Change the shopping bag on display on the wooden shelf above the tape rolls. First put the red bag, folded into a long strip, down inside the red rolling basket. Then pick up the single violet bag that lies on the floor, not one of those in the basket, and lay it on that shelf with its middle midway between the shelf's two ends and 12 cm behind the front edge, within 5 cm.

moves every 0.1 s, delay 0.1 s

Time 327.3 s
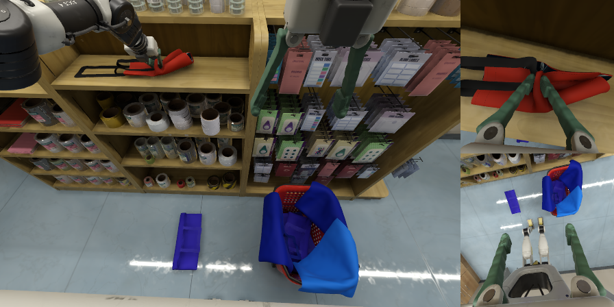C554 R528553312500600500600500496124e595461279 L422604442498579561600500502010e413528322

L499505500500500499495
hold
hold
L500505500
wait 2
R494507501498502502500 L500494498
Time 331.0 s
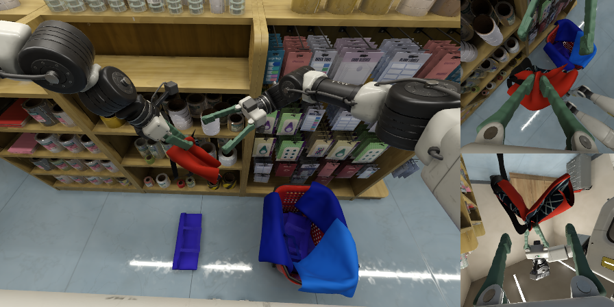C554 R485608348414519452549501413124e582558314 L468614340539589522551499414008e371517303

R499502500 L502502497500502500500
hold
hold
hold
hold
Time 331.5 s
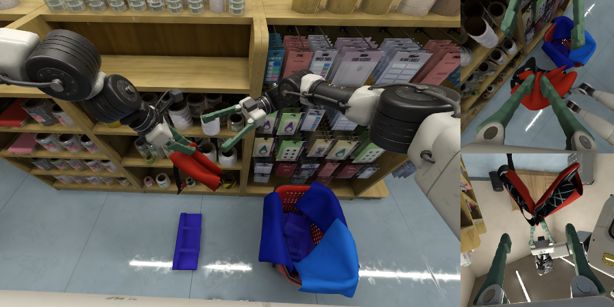C554 R485608348414517452549500413124e582558314 L469615339540589521548500412008e372517303

hold
hold
hold
hold
hold
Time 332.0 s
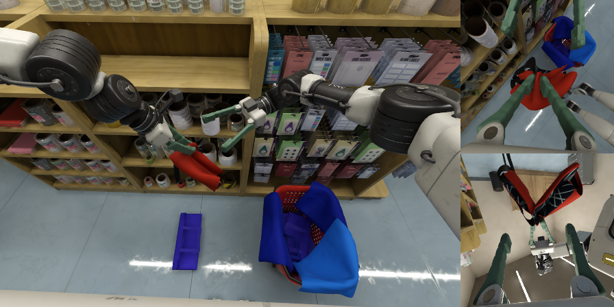C554 R485608348414517452549500413124e582558314 L469615339540589521548500413008e372517303

hold
hold
hold
hold
hold
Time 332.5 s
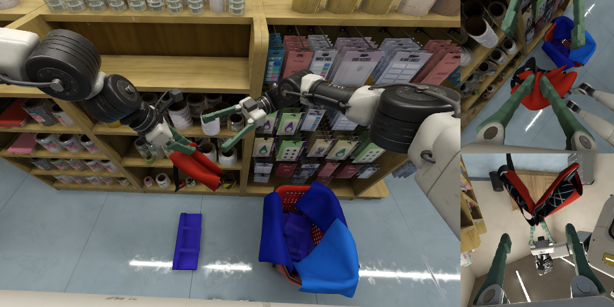C554 R485608348414517452549500413124e582558314 L469615339540589521548500413008e372517303

hold
hold
hold
hold
hold
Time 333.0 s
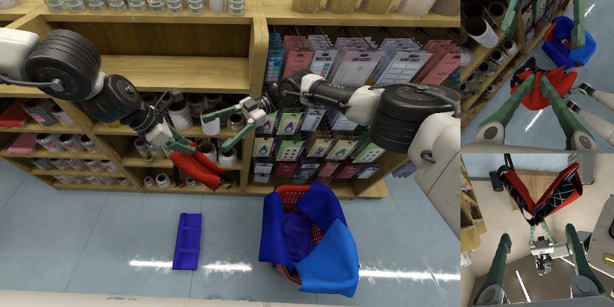C554 R485608348414517452549500413124e582558314 L469615339540589521548500413008e372517303

hold
hold
hold
hold
hold
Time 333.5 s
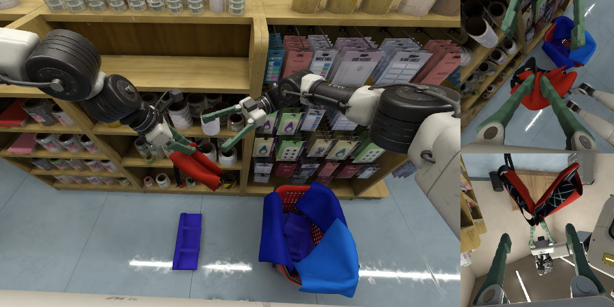C554 R485608348414517452549500413124e582558314 L469615339540589521548500413008e372517303

hold
hold
hold
hold
hold
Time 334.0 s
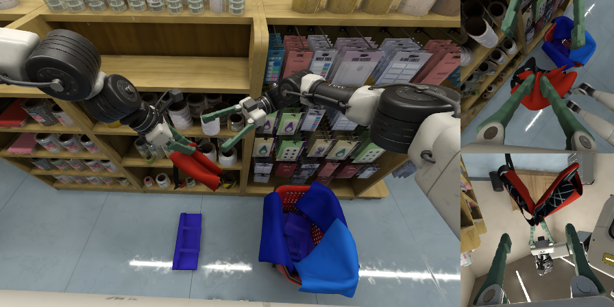C554 R485608348414517452549500413124e582558314 L469615339540589521548500413008e372517303

hold
hold
hold
hold
hold
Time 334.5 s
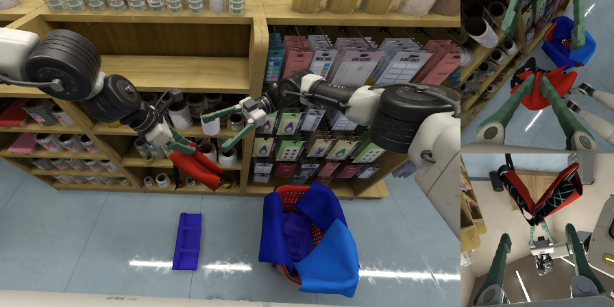C554 R485608348414517452549500413124e582558314 L469615339540589521548500413008e372517303

hold
hold
hold
hold
R491505494
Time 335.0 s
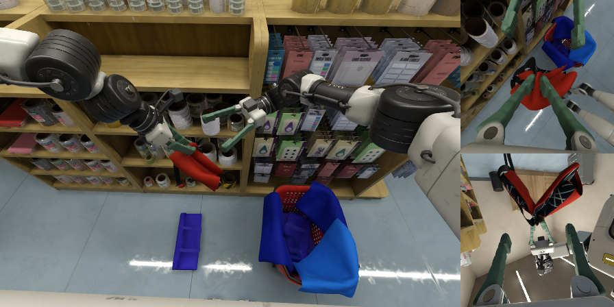C554 R485608348414517452549500413124e582558314 L469615339540589521548500413008e372517303

R482511489
R476516485
R473518485500501501500
R474520485
R477522486
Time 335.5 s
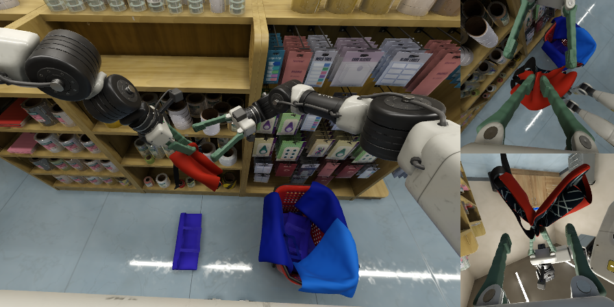C554 R474615342414517452549500413124e577566312 L469615339540589521548499413008e372517303

R479523488
R481524490
R484522491
R488517494
R493510497
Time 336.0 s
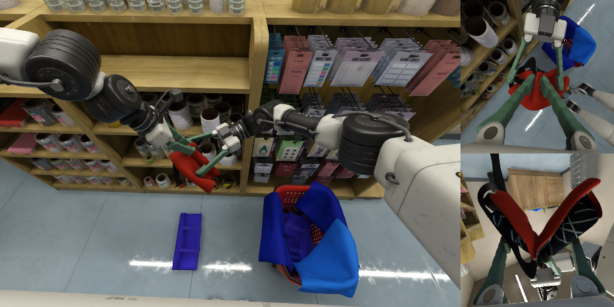C554 R464627336414516452548500413124e567573309 L469615339540589521548500413008e372517303

R498503499
hold
R500500500500500500460
R500500500500500500460
R500500500500500499460
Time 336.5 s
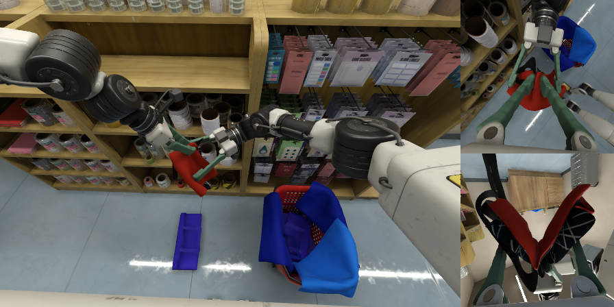C554 R462629335414516452548500412124e567573309 L469615339540589521548500413008e372517303

R500500500500500500460
R500499500500500500490
R500500500500500500490
R500500501500500500490
R500500500500500500490
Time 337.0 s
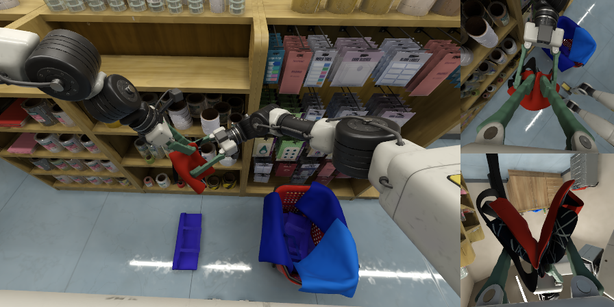C554 R463629335414517452548500412100e567573309 L469615339540589521548500413008e372517303

R500500500500500500490
R500500500500500500490
R500500500500500500490
R500500500500500500490
R500500500500500500490
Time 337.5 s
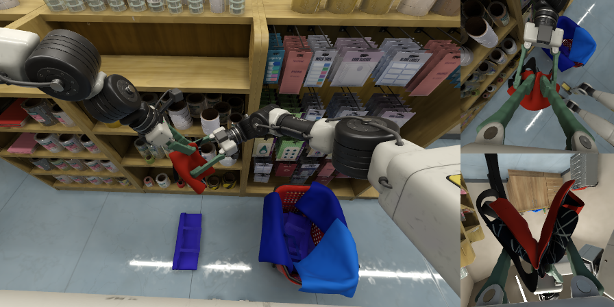C554 R463629335414517452548500413087e567573309 L469615339540589521548500413008e372517303

R500500500500500500490
R500500500500500500490
R500500500500500500490
R500500500500500500490
R500500500500500500490
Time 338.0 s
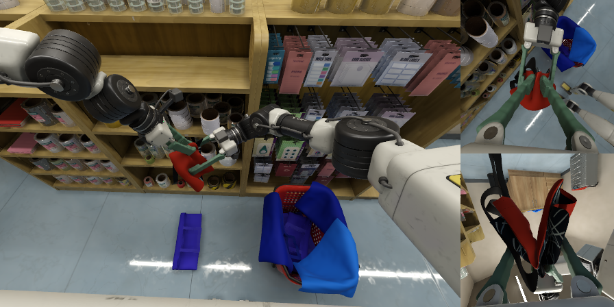C554 R463629335414517452549500413060e567573309 L469615339540589521548500413009e372517303

R500500500500500500490
R500500500500500500490
R500500500500500500490
R500500500500500500490
R500500500500500500490
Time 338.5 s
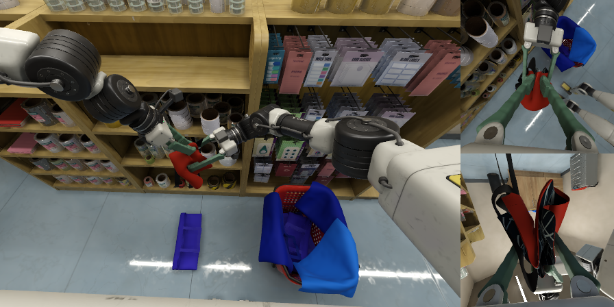C554 R463629335414517452549500413038e567573309 L469615339540589521548500413008e372517303

R500500500500500500490
R500499500500500500490
R500499500500501500490
R500500500500501500490
R500500500500500500492
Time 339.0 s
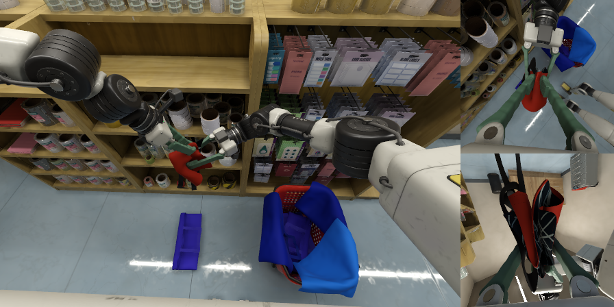C554 R463629335413517453548500412013e568573309 L469615339540589521548499412008e372517303

R499500500500499500494
R500500500500500500495
hold
hold
hold
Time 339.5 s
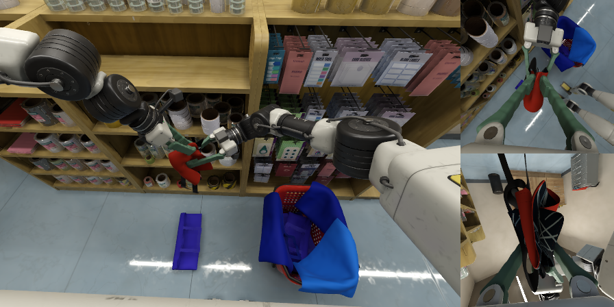C554 R463629335414517453548500412008e567573309 L469615339540589521548499412008e371517303

hold
hold
L499500500500499500540
L500500500500499500540
L500500500500500500540
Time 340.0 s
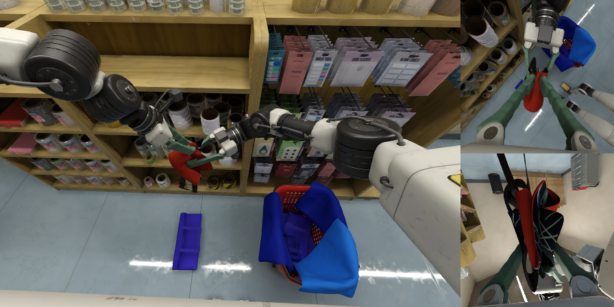C554 R463629335414517453548500412008e567573309 L469615339540589521549499413008e371517303

L500501500500500500540
L500500500500500500540
L500500500500500500540
L500500500500500500540
L500500500500500500540
L500500500500500500540
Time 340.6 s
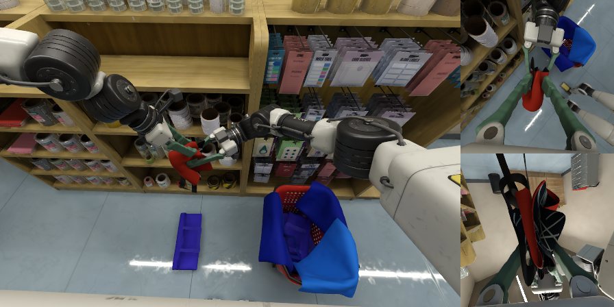C554 R463629335413517453548500412008e568573309 L469615339540589521549499413036e371517303

hold
hold
hold
R501500501 L499498500
R510504505 L496490498
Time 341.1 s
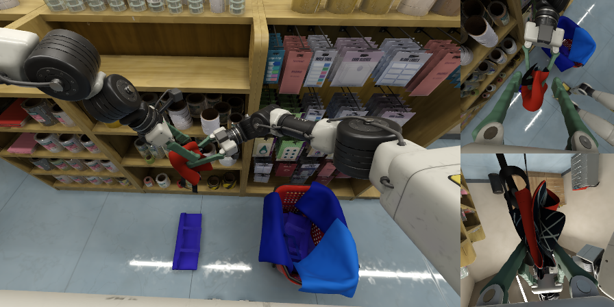C554 R463629335413517453548500412008e568573309 L469615339540589521549499413069e371517303

R522509511 L491480495
R535514514501501498500 L482471493500499501500
R544518512502501496500e518498501 L473471493499498501520e480481478
R550520507502503493500e534495501 L468492499496495502500
R551521500503504490500 L466518507494493503500
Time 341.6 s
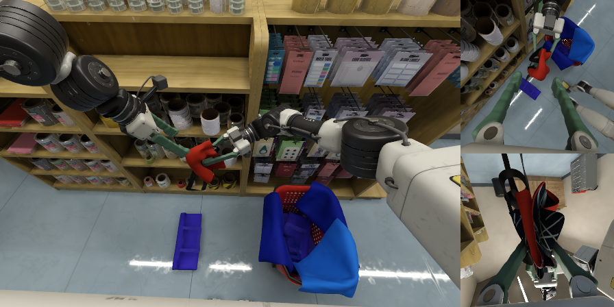C554 R480636341413521455546500411008e577573309 L459603336538590522551499414074e363511294

R551521495503505488500 L469536512494492504500
R551520491503505487500 L473542513495492504500
R551520488504505486500 L475543513495492504500
R551520488504505486500 L475542512495492504500e503518507
R550520489504505486500 L475542511495492504500e504517507
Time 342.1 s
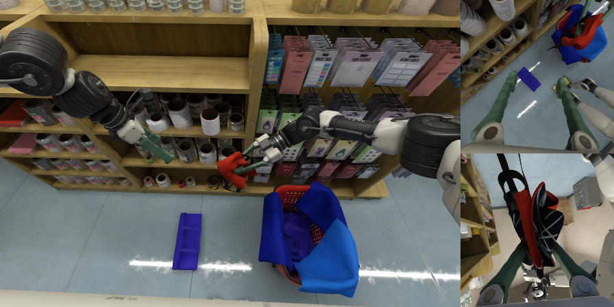C554 R508648337417545467536496407008e609567304 L443623342529594516564493423089e362521296

R550520489503505486500 L476543510496492504500e505517507
R551519491503505485500 L476543508496491504500e506517507
R552520491504506485500 L476545504496489504500e505521506
R552519491504506485500 L478545500497488504500e505523506
R552519492503506485500 L478545497497488505500e505523505
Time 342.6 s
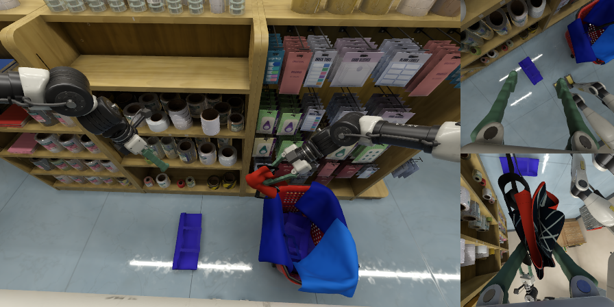C554 R537659331430568480523495403008e629560294 L430648346520597512577492436089e365533300

R553518494503506485500 L479545494497488505500
R553517496504506485500 L480545491497487505500e503532500
R553518496504507484500 L481545486498486506500e502534498
R553517497504507483500 L482544484498485506500e504529499
R554516497503507483500 L484543480498485506500e507527500
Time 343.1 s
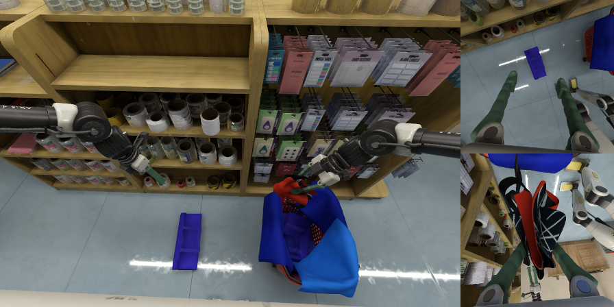C554 R569670328454588494509498400008e641554286 L418675340506599509592498461089e368549300

R555516499503507484500 L486542478499484506500e507527499
R555515500504507483500 L487542476499484506500e508527498
R555515500504507483500 L487542474499485506500e509528498
R553514502504508483500 L487540475499485506500e510528497
R551514501503508484500 L488538475499485506500e511528496
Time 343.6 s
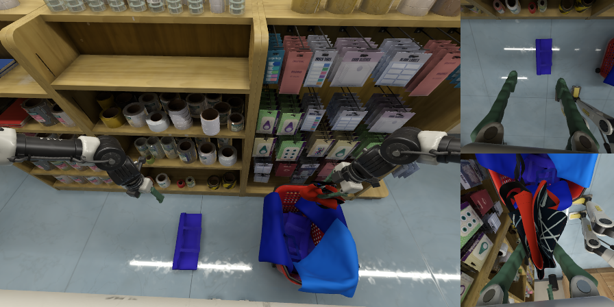C554 R596677328480598504496504400008e646552280 L411696328494600506599507487089e373565300

R540510502503506487500 L491528482500489505500e509521497
R527507501502503491500 L494519487500493503500
R514504500501502495500 L497509493500496501500
R504501500500501498500 L499502499
hold
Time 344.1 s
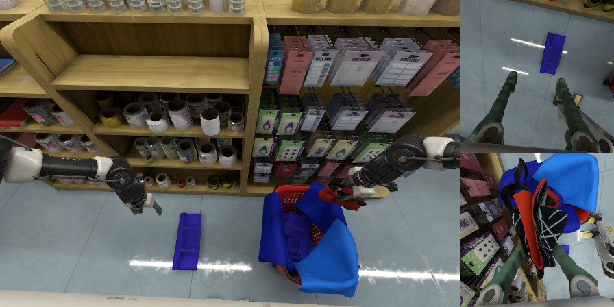C554 R612681329497600509490509401008e647552279 L407708321487599504599513502089e375571298

hold
hold
hold
hold
hold
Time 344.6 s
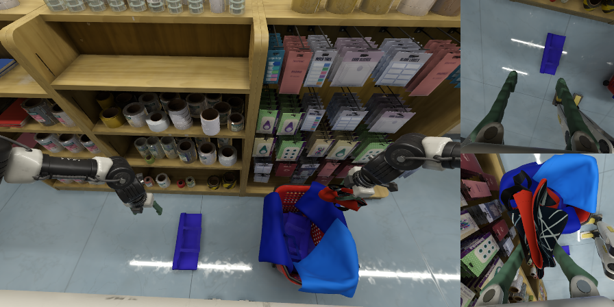C554 R612681329498600509490508401008e647552280 L407708321487599504599513502089e375571298

hold
hold
hold
hold
hold
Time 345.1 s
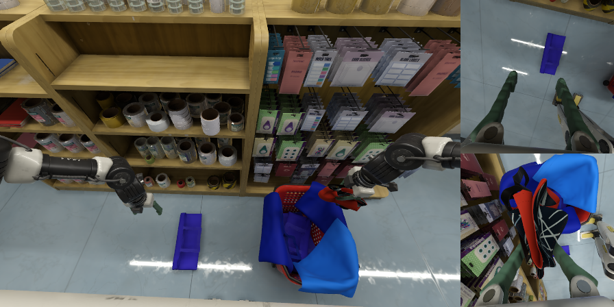C554 R612681329498600509490508401008e647552280 L407708321487599504599513502089e375571298

hold
hold
hold
hold
hold
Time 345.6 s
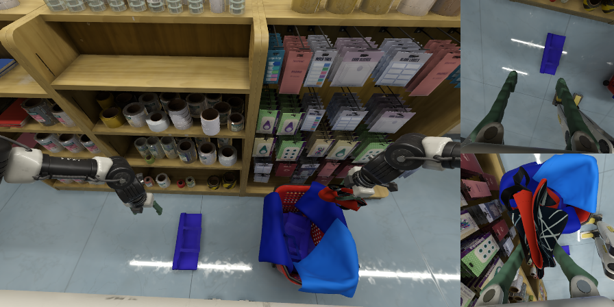C554 R612681329498600509490508401008e647552280 L407708321487599504599513502089e375571298

hold
hold
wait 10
R500502500e502505497 L500502499
R500506499e503510496 L500506499499500500500e496511495
R501509498e503514496 L500509498e493519492
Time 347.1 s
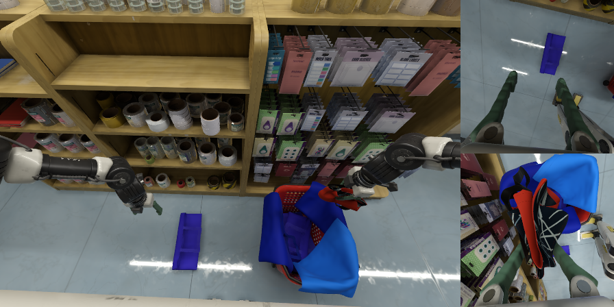C554 R612682328498600508490508401008e647554279 L407708320487599504599513502089e375573297

R500511499e504516497 L499511498e492521492
R499515499e504519498 L500515499e492524493
R500518499e504522498 L500518500e493527494
R500519500500500500500e504525498 L500519500e493529494
R500521500e503527498 L500521500e494530493
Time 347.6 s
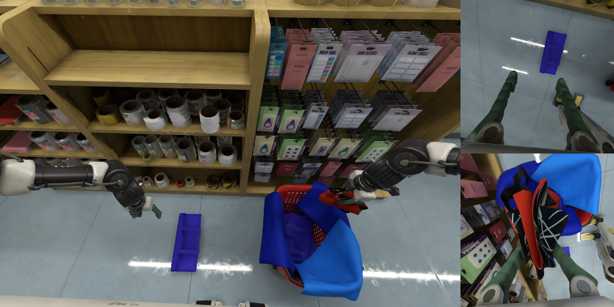C554 R612682324498600508490508401008e649557274 L407708316487599503599513502089e370578290

R500524500e502527499 L500525500500500500500e497532493
R500523501500500500500e502525500 L500523500e497529495
R500521501e502524499 L500521500e496527496
R500520501e502524499 L500520502e496526496
R500520500e502523498 L500520500e497525496
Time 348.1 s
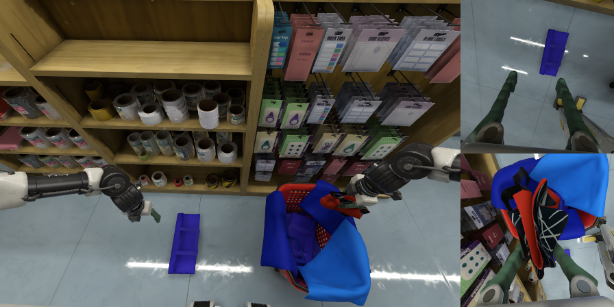C554 R612682320498600508490508401008e650559270 L407708312487599503599513502089e368582283

R500519500e502522499 L500520500e498524496
R500518500e502520499 L500518500e498523497
R500519500e502521499 L500519500e498523497
R500519500e502521499 L500519501e498523497
R500520500e501522499 L500520500e498524497
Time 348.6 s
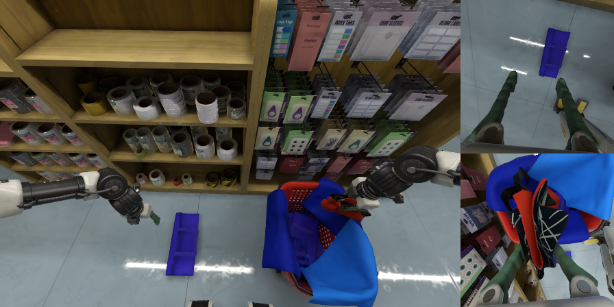C554 R612682318498600508490508401008e651560267 L407708310487599503599513502089e367584279

R500519501e502522499 L500519500e498523497
R500521500e501522499 L500521500e498524497
R500521500e501522500 L500521500e499524497
R500520500e502521499 L500520500e498523498
R500521500e502522499 L500520501e498523498
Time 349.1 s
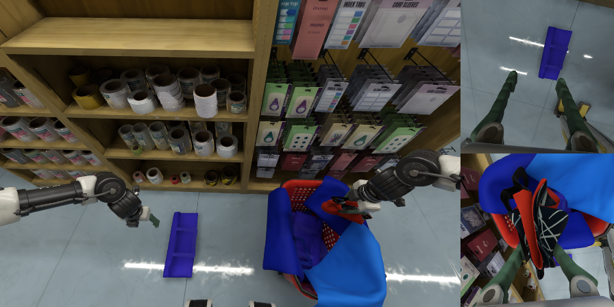C554 R612682315498600508490508401008e652561264 L407708307487599503599513502089e366586274

R500521501e502523499 L500521501e498524497
R500520501e502522499 L500520500e498524497
R500521500e502522500 L500521500e499524497
R500520500e502522500 L500521500e499524498
R500519500e503522499 L500520500e498523498
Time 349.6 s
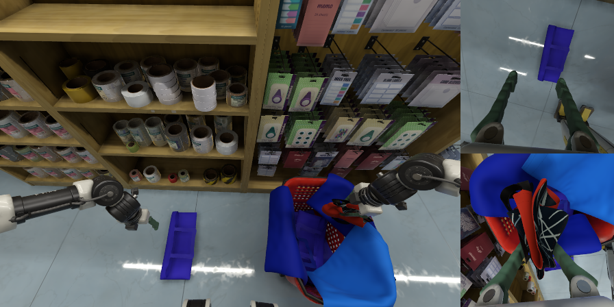C554 R612682312498600508490508401008e652562261 L406708304487599503599513502089e365588270

R500519500e503521500 L500519500e497523498
R500521500e502522500 L500521500e498524498
R500521500e502523500 L500521500e498524498
R500521500e502523500 L500521500e498524498
R500520500e503522500 L500520500e498524499
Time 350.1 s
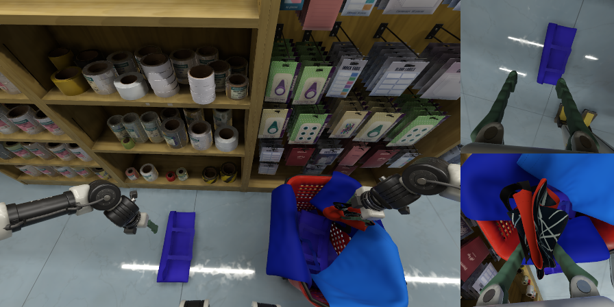C554 R611682309498600508490508401008e653562257 L406708301487599503599513502089e364589266

R500520500e503523500 L500520500e497524499
R500520501e503523500 L500520500e497525498
R500520501e503523500 L501520501e498525498
R500520500e503523500 L500520501e498524499
R500521500e503523500 L499521500e498525498
